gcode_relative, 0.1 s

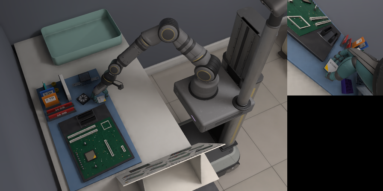R 542 -200 28, 0 0 -100, 100 -3 0, 38, tips 13 12 105, 20 63 106, 5 62 106. Base. Camera 729 776 1398, -23 -53 -81, -90 43 -2

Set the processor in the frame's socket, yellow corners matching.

G91 G1 X0.0 Y0.0 Z0.0 A0.0 B0.0 C0.0 S22.8
M100 (index) 0.0 1.1 -0.5
